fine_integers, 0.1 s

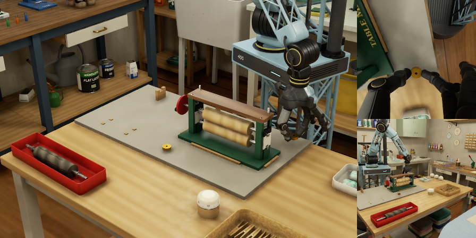R 318 407 62, 0 0 -100, -100 3 0, 22, tips 0 -25 175, 30 109 169, 0 21 177, -30 108 169. Base. Camera 1444 1498 936, -47 -75 -47, -84 54 -2
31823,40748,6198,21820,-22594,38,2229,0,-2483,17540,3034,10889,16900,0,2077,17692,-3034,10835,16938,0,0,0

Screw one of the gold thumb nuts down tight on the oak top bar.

32853,40767,10442,22988,-21405,31,745,0,-1493,17229,3034,10108,17388,0,591,17151,-3034,10056,17425,7,0,-1
